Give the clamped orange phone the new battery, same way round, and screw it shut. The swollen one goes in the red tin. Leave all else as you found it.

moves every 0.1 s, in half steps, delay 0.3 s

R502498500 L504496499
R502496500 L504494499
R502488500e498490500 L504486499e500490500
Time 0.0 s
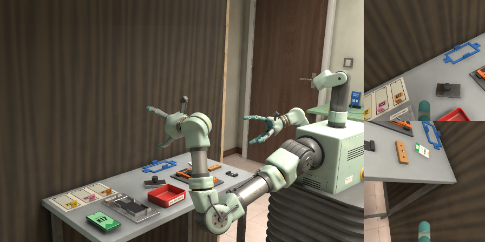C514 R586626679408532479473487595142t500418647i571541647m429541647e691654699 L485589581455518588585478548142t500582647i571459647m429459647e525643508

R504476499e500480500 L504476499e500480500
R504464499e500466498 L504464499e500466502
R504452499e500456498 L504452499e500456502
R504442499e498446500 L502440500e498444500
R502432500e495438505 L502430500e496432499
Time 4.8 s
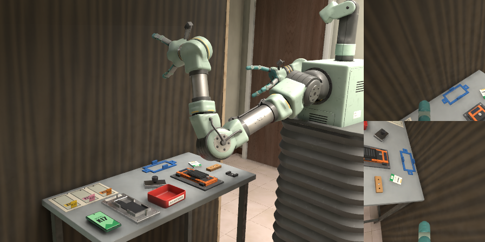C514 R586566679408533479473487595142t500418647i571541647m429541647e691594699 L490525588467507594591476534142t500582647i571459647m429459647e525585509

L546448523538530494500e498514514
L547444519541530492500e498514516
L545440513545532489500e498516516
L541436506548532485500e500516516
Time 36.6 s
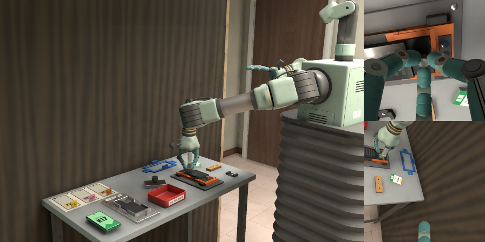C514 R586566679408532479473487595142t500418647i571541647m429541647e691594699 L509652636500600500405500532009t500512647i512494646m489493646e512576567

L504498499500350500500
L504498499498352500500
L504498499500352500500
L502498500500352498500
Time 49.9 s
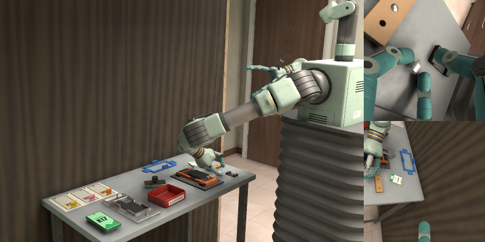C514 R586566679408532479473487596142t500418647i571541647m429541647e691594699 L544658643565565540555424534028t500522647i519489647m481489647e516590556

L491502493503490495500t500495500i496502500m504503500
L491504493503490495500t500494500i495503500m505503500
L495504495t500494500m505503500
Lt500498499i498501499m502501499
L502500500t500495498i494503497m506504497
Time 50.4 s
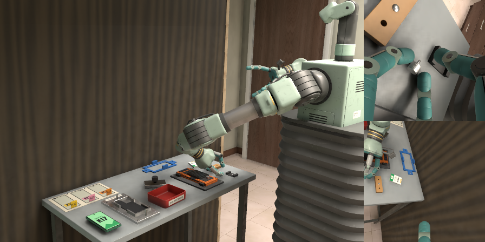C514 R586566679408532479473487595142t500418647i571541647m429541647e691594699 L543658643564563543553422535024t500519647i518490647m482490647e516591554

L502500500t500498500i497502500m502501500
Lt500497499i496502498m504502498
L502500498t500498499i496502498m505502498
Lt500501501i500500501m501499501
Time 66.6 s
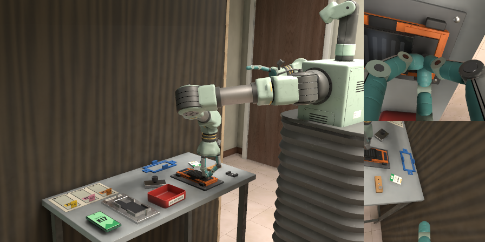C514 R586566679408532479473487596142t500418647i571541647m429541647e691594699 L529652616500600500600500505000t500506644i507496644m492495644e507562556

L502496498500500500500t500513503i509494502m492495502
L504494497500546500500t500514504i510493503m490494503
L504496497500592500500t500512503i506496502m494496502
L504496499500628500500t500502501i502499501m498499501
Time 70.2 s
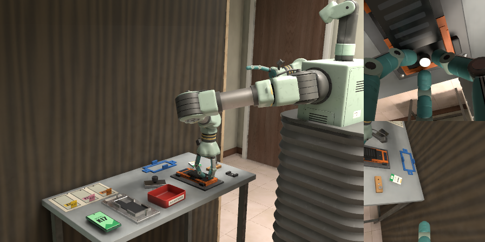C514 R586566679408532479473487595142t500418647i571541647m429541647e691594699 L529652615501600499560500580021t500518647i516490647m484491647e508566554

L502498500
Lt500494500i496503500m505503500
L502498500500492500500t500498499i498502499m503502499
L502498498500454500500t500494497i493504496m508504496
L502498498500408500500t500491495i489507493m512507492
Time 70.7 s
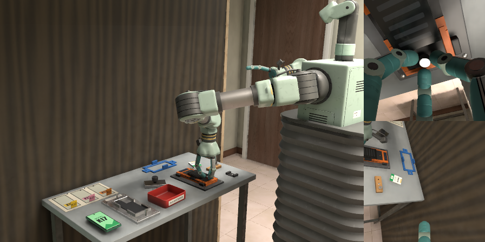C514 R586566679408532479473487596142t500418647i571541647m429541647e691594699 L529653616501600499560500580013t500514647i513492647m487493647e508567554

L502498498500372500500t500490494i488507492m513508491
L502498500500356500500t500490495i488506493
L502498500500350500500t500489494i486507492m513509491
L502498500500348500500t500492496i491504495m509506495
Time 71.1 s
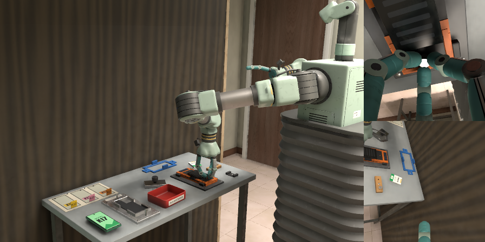C514 R586566679408532479473487596142t500418647i571541647m429541647e691594699 L529653616501600500544500590008t500512646i511494646m490493646e508567554

L502498498500348500500t500497498i496501498m503503498
L502498498500348500500
L502498498500348500500
L502498500500348500500
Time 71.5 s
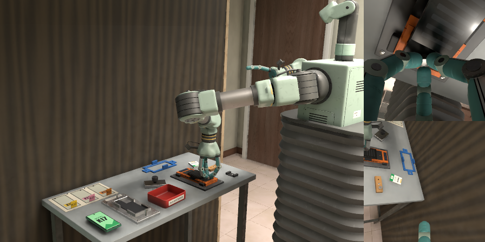C514 R586566679408532479473487595142t500418647i571541647m429541647e691594699 L529653616501600501456500590007t500512646i510494645m490494646e508566554

L502498500500348500500m505504497e499494508
L502498500500348500500
L502498500500348500500t500496499i495502498
L502498500502348500500m504504498
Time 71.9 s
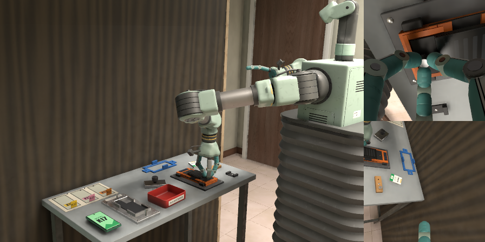C514 R586566679408532479473487596142t500418647i571541647m429541647e691594699 L529653616500600501408500538009t500512646i511494645m489493646e508566554

L502498500502348500500
L502498500502348500500
L502498500500346498500t500494497i493503496m506505496
L502498500500346498500t500493497i492504496m507506496
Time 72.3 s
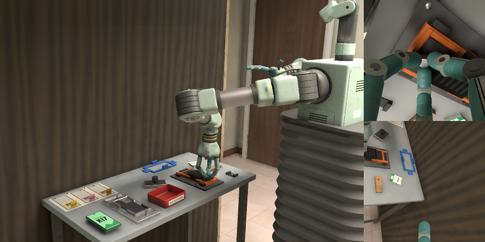C514 R586566679408532479473487595142t500418647i571541647m429541647e691594699 L529653616499600501415500448009t500512646i511494645m489494646e508565554

L500498500500348498500e498490510
L500498500500348500500
L502498498500348500500
L502498498500348500500
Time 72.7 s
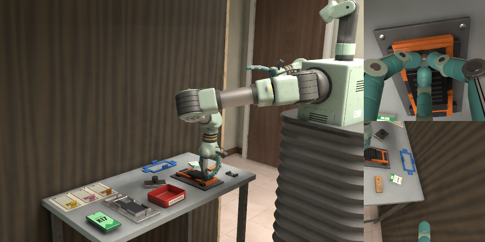C514 R586566679408532479473487595142t500418647i571541647m429541647e691594699 L529653616499600500472500404008t500512646i511494645m489494646e508565555

L502498498502348500500
L502500500502348500500t500496498i496501499m503504498
L502500500500348500500
L502500500500348498500
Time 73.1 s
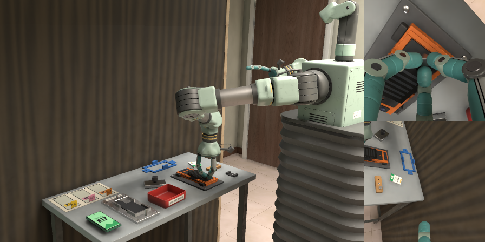C514 R586566679408532479473487596142t500418647i571541647m429541647e691594699 L529652616499600500560500420008t500512646i510494645m490494646e508563556

L502498498500348498500
L502498498500354500500t500496498i497501498m503503498
L502498498500392500500t500499499i499501499m501501499
L502496498t500501500i501500500m499500500
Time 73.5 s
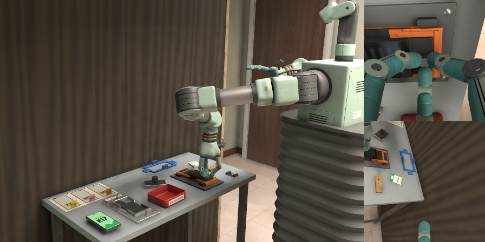C514 R586566679408532479473487595142t500418647i571541647m429541647e691594699 L529652616500600499600500491008t500512646i510494646m489494646e508563556

L502494498t500502500i502499500m498499500
L502492498500500500500t500504500i503498500m497499500
L502492500500544500500i503498500m497498500
L502494500500592502500t500503500
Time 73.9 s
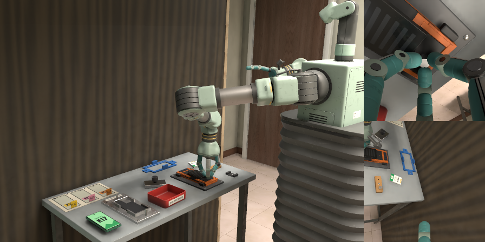C514 R586566679408532479473487596142t500418647i571541647m429541647e691594699 L529652616500600499589500546010t500513646i511494646m488494646e507562556

L502496500500628502500i502499501
L502498500500644502500i502499501
L502498498500650500500m499499501
L502498498500652500500t500501500
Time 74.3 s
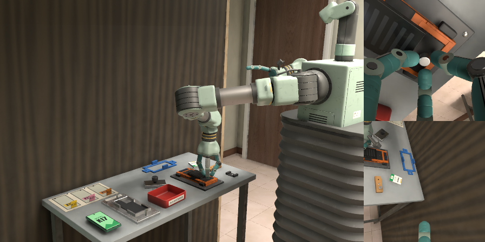C514 R586566679408532479473487595142t500418647i571541647m429541647e691594699 L529652616500600499598500521017t500517646i514492646m485492646e507563556

L502498498500652500500e500500502
L502496498500652500500
L502496500500652502500
L502498500500652502500
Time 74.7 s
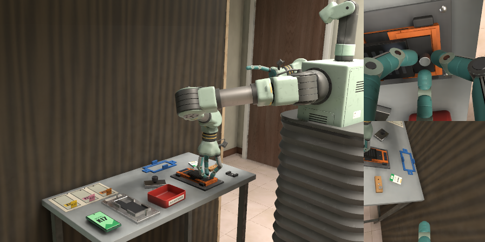C514 R586566679408532479473487595142t500418647i571541647m429541647e691594699 L529652616499600500587501452020t500518646i515491646m484491647e508563556

L502498498500652502500
L502498498500652502500
L502496498498652502500
L502498498498652502500
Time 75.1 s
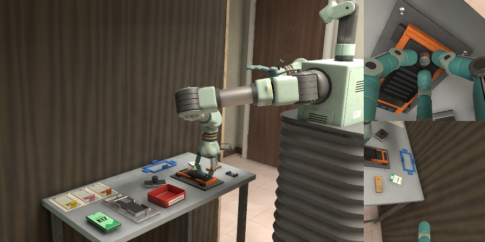C514 R586566679408532479473487595142t500418647i571541647m429541647e691594699 L529652616499600500523501403020t500518646i516491646m484491647e508563555

L502498500498652500500
L502498500500652500500
L502498500500652500500
L502498498500652500500
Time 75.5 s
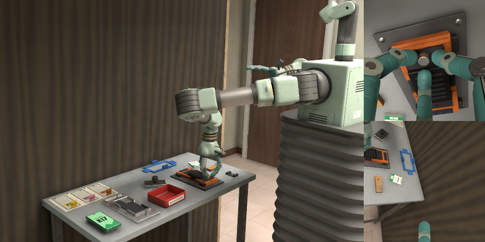C514 R586566679408532479473487595142t500418647i571541647m429541647e691594699 L529652616499600501435500424020t500518646i516491646m484491647e508565554

L502496498500652502500
L502496500500652502500e501502504
L502496500500654502500
L502498500500654500500
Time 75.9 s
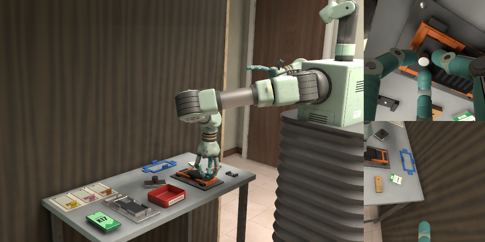C514 R586566679408532479473487596142t500418647i571541647m429541647e691594699 L529652616500600501400500497020t500518646i516491646m484491647e508566554

L502498498500652500500
L502500498500652500500
L502500498500652502500
L502500500500652502500e501504508
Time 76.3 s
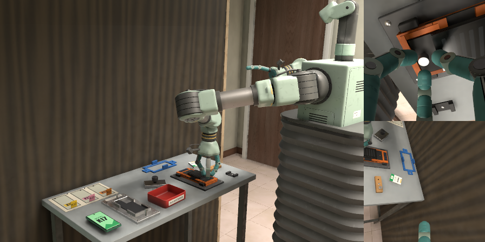C514 R586566679408532479473487595142t500418647i571541647m429541647e691594699 L529652616500600501424500565020t500518646i516491646m484491647e508566554

L502500500500652502500
L502500500500644500500
L502498500500606500500
L502498498500562500500
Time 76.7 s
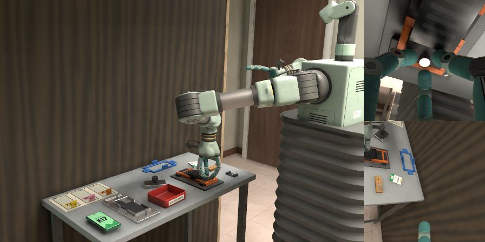C514 R586566679408532479473487595142t500418647i571541647m429541647e691594699 L529652616501600500497500600020t500518646i516491646m484491647e508567553

L502498498
hold
hold
hold
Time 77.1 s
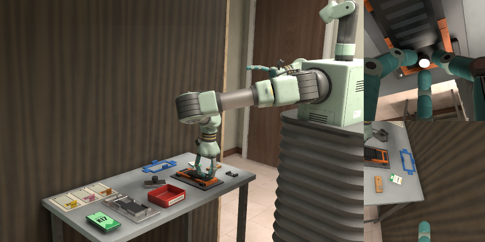C514 R586566679408532479473487595142t500418647i571541647m429541647e691594699 L529652616500600500558500582020t500518646i516491646m484491647e508567554

L502500498t500496500i496502500m505503499
hold
L502500498t500496500i496502500
L502498498500492500500t500496500i497502500m503501500
L502498498500452500500t500498499i497502498m504502498
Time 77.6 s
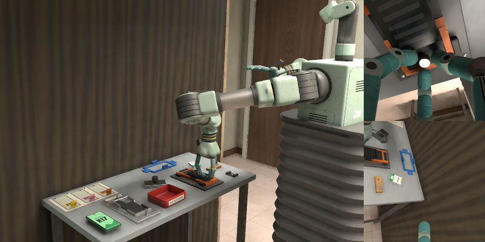C514 R586566679408532479473487596142t500418647i571541647m429541647e691594699 L529653616500600500561500580015t500516646i513492647m487493646e508567554

L502498498500408500500t500495498i493504496m508504496
L502498500500372500500t500493496i490505494m510506494
L502498500500356500500i490505494
L502498500500350500500t500492496i489506494m511507494
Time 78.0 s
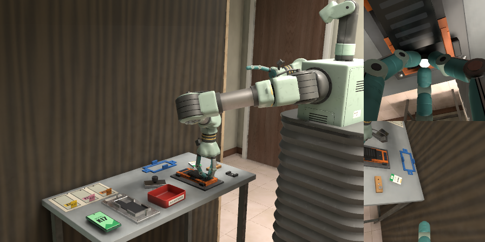C514 R586566679408532479473487596142t500418647i571541647m429541647e691594699 L529653616501600500551500586010t500514646i512494646m489493646e508567554

L500498500500348500500t500491495i488507492m512508492
L500496500500348500500t500490495i486507492m514509492e499494508
L500496498500348500500
L500496498500348500500m513509491
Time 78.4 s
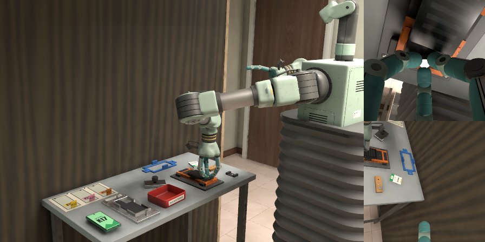C514 R586566679408532479473487595142t500418647i571541647m429541647e691594699 L529653616501600500476500597008t500513646i511494645m490494646e508567553

L500498498500348500500
L500498498500348500500
L500498498500348500500
L500498498500348498500
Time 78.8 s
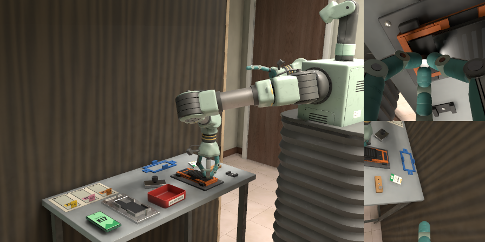C514 R586566679408532479473487596142t500418647i571541647m429541647e691594699 L529653616500600501412500547008t500512645i510494645m490494646e508566554

L500498498500348498500
L500498498500348498500e499494508
L502498498500348500500
L502498498500348500500
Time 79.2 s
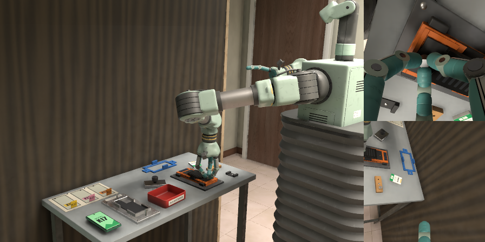C514 R586566679408532479473487596142t500418647i571541647m429541647e691594699 L529653616500600501406500467008t500512645i510494645m490494645e508566554

L502498498500348500500
L500498498500346500500
L502498498500346498500
L502498498500348498500
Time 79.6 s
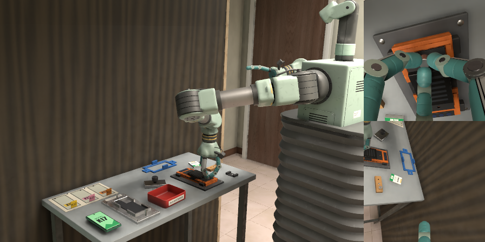C514 R586566679408532479473487596142t500418647i571541647m429541647e691594699 L529653616499600501471501404008t500512645i510494645m490494645e508565554

L502498498500348498500
L502498498500348500500
L502498498500348500500e500494512
L502498498500348500500
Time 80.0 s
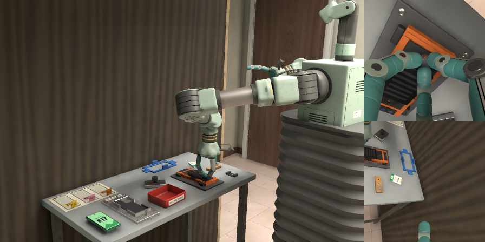C514 R586566679408532479473487596142t500418647i571541647m429541647e691594699 L529653616499600501543501410008t500512645i510494645m490494645e508565555

L502498498500348498500
L502498498500348498500
L502498498500354498500t500493496i490505494m510507494
L502496498500394500500t500498499i496502498m503502498
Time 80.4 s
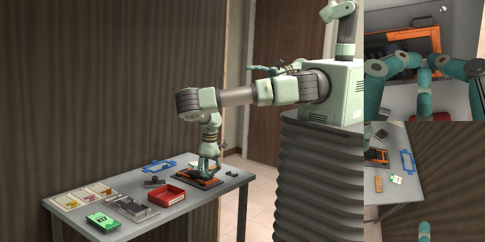C514 R586566679408532479473487596142t500418647i571541647m429541647e691594699 L529653616499600500598501481008t500512645i510494645m490494645e508564556

L502494498500438500500t500501500i501500500m499500500
L502492500t500502500i502499500m498499500
L502492500500500500500t500502500i502498500m498499500
L502494500500542500500
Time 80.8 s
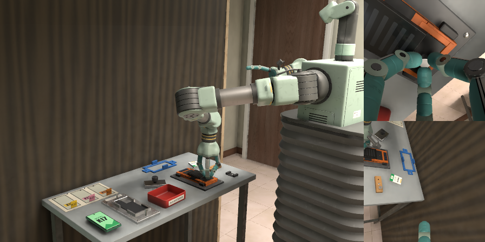C514 R586566679408532479473487595142t500418647i571541647m429541647e691594699 L529653616500600500591500541009t500513646i511494646m490494645e508563556

L502496500500586502500t500501500i502498500m498499500
L502498498500620502500t500502501i502499501m497498501
L502498498500634502500t500502501i502499501
L502498498500640500500t500502501i502499501
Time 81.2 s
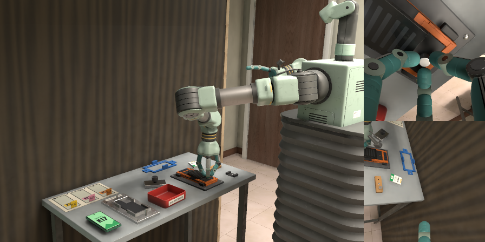C514 R586566679408532479473487595142t500418647i571541647m429541647e691594699 L529652616500600500595500530014t500516646i513492646m487493645e508563556

L502498500500640500500
L502498500500642500500t500501500m499499500e501502504
L502498498500642500500
L502498498500642502500
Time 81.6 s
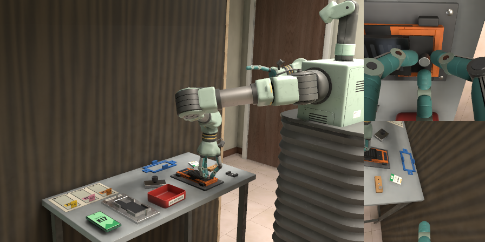C514 R586566679408532479473487595142t500418647i571541647m429541647e691594699 L529652616499600500590500457019t500518647i515491647m485491646e508564555

L502498498500642502500
L502498498500642502500
L502498500500642500500
L502496500500642500500
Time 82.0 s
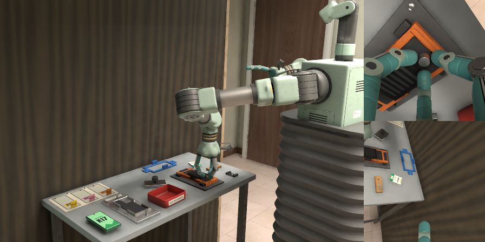C514 R586566679408532479473487596142t500418647i571541647m429541647e691594699 L529652616499600500544501410020t500518647i515491647m484491646e508564555

L502496500500642500500
L502496498500642502500
L502498498500642502500
L502498500500642502500e501502504
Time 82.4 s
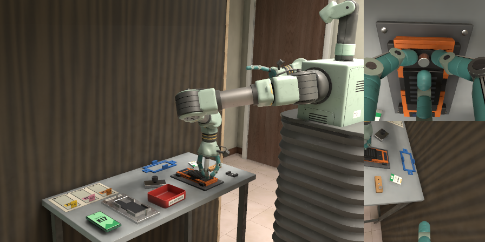C514 R586566679408532479473487595142t500418647i571541647m429541647e691594699 L529652616500600501468500405020t500518647i515491647m484491646e508565554

L502498500500642500500
L502498500500642500500
L502498500500642500500
L502498498500642502500
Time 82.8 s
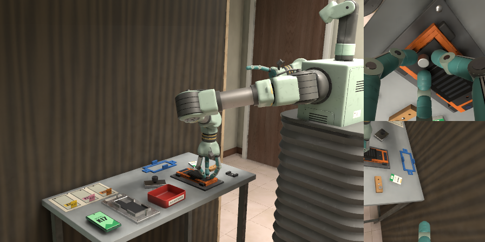C514 R586566679408532479473487595142t500418647i571541647m429541647e691594699 L528652616500600501407500464020t500518647i515491647m484491646e508566554

L502498498500642502500
L502498500500642502500
L502498500500642500500t500502501
L502500500500642500500e501504506
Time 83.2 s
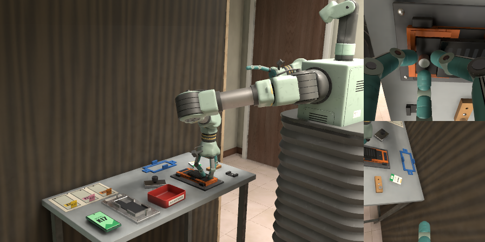C514 R586566679408532479473487595142t500418647i571541647m429541647e691594699 L529652616500600501405500531019t500517646i515491647m484491646e508566553

L502500500500642500500
L502502498500642500500
L504502497500634500500t500502501
L504502497500598500500
